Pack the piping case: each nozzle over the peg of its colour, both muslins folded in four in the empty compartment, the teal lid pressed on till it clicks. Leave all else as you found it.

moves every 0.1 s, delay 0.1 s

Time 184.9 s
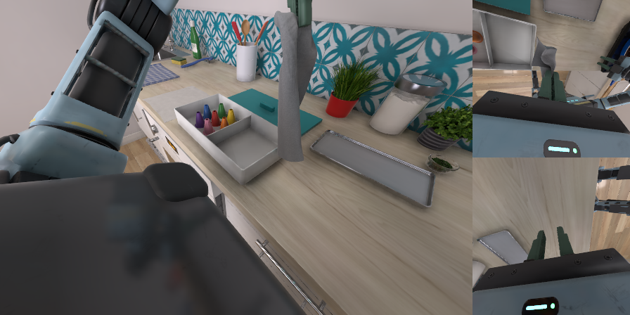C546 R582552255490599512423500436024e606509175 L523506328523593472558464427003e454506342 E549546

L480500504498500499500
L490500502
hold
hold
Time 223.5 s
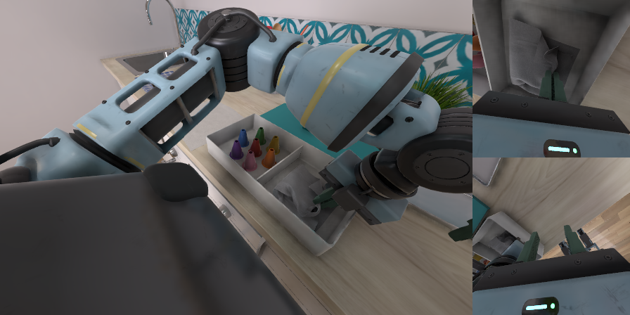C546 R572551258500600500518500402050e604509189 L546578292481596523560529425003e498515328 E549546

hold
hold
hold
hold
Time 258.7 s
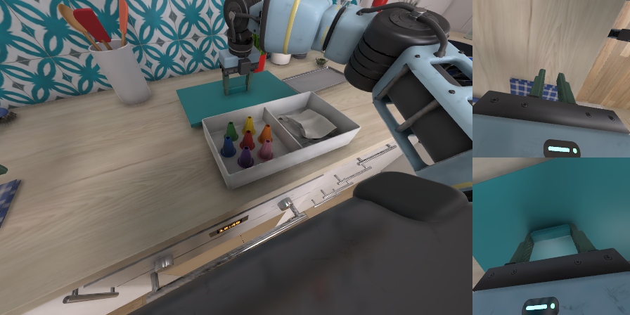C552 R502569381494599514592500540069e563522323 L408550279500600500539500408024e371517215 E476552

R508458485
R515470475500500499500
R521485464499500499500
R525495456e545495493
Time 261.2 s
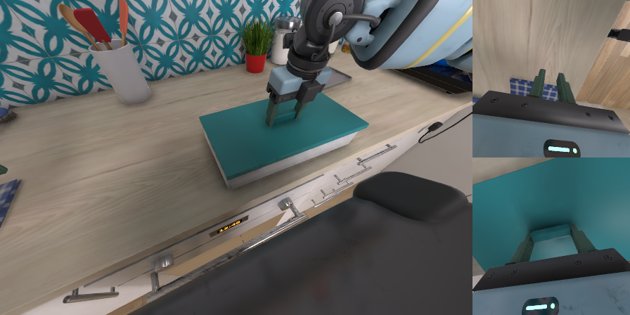C552 R530563331495599513592500538069e607519310 L408550279500600500539500408024e371517215 E476552

R500504500501499500500
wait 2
R500508501
R501513501
R501517501
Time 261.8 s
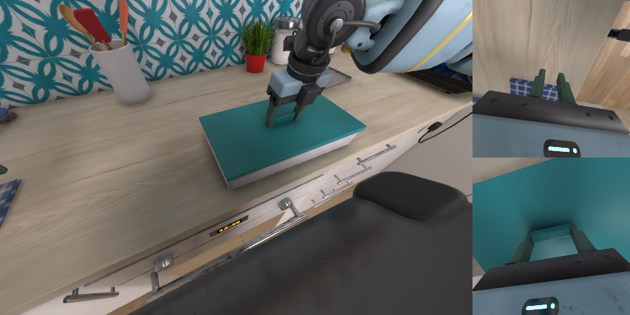C552 R530564332494599514592500539069e608520310 L408550279500600500539500408024e371517216 E476552

R501521501
R501522501
R500520501
R500515501499500499500
R500508501e500499500
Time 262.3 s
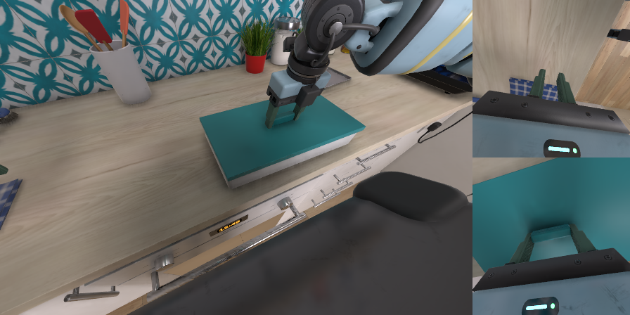C552 R530564332494599515592500539069e608520310 L408550279500600500539500408024e371517216 E476552

R500502501e499497500
R500496501e499496500
R500494501
R500493500
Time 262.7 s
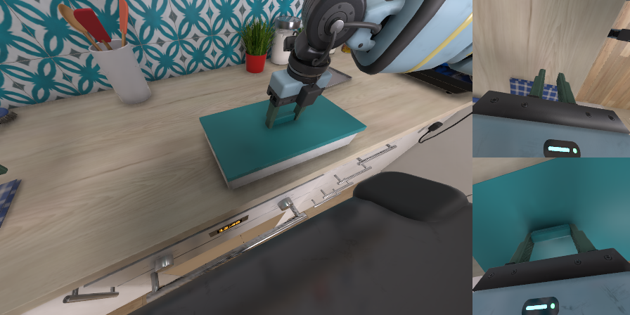C552 R530564331494599514592500539069e608519309 L408550279500600500539500408024e371517215 E476552

hold
hold
hold
R500500500
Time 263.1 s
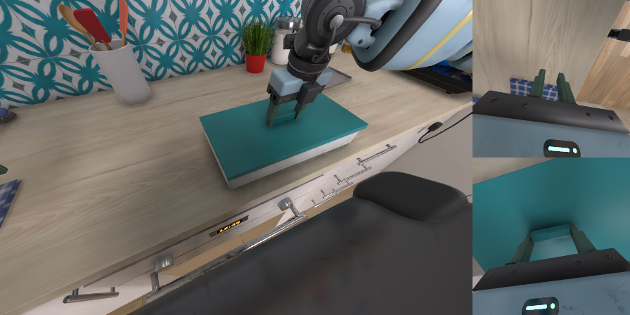C552 R530563331495599514592500539069e607519309 L408550279500600500539500408024e371517215 E476552

R500503500
R500503499
hold
hold
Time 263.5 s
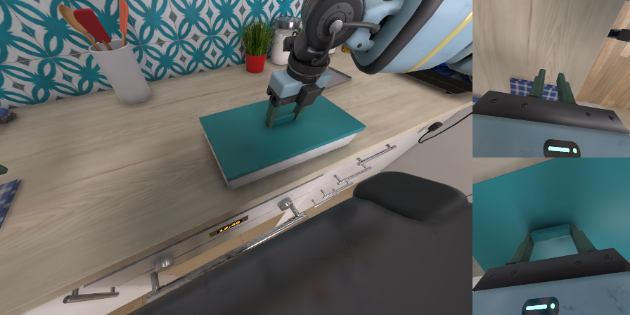C552 R530564332494599514592500539069e608519309 L408550279500600500539500408024e371517215 E476552

R500500500500500500520
hold
hold
hold
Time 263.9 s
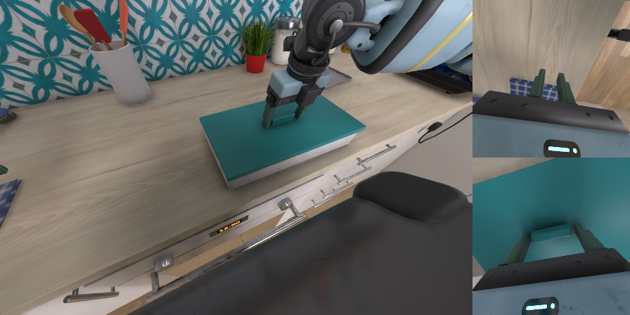C552 R530564332494599514592500539089e608519309 L408550279500600500539500408024e371517215 E476552

R500499500
R500487500
R501473499
R508460499
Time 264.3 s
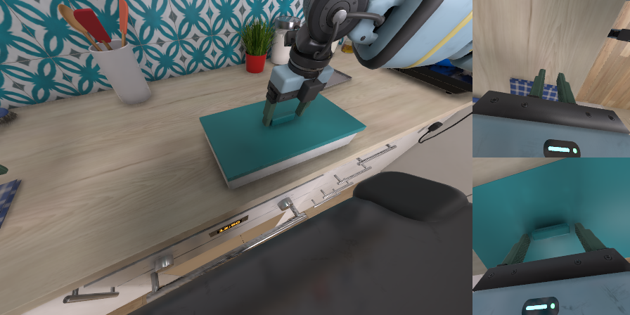C552 R530558332494599514592500539089e608518309 L408550279500600500539500408024e371517215 E476552

R518452498e508484489
R531453497
R540460496500500499500
R537470497
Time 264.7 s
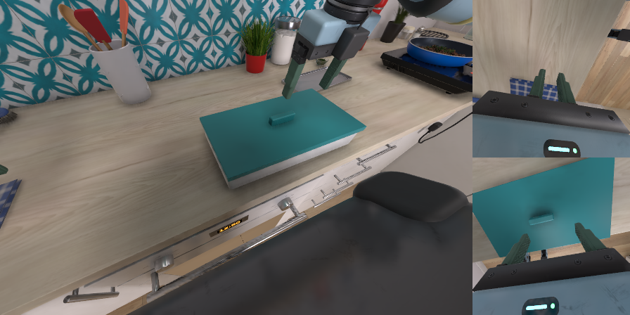C552 R540541331494599514592500539089e612513305 L408550279500600500539500408024e371517215 E476552

R528478497
R514488499
R504497500
hold
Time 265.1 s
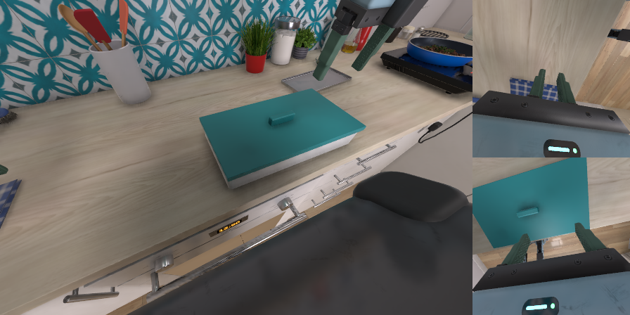C552 R550533329494599514592500539089e617514300 L408550279500600500539500408024e371517215 E476552

hold
hold
hold
hold
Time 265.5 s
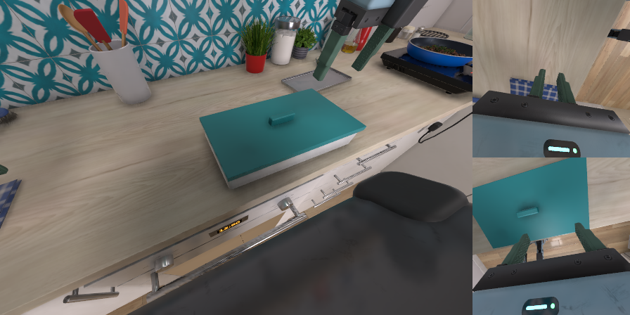C552 R550533329494599514592500539089e617514300 L408550279500600500539500408024e371517215 E476552

hold
hold
hold
hold
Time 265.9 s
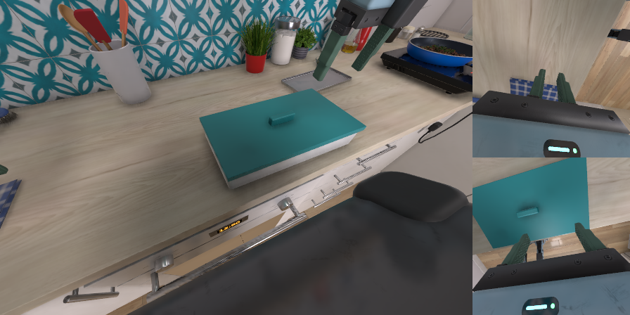C552 R550533329494599514592500539089e617514300 L408550279500600500539500408024e371517215 E476552

done
